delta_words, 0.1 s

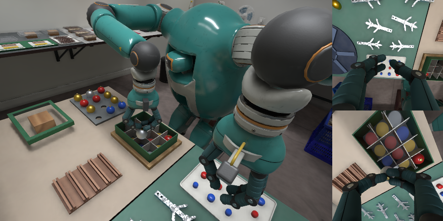R -42 373 419, -2 100 1, 97 2 26, 0, tips 0 -10 130, 12 5 130, -12 9 132. L 126 270 165, 0 100 0, -74 0 67, 7, tips 0 13 146, 12 -12 147, -12 -12 146. Base. Camera 478, 6 58 82, 100 -10 0

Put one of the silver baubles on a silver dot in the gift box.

R right 26 down 5 near 21 ccw 7t500503498i500500500m500496498 L right 0 close 1t500500500i500500500m500500500 B500500500
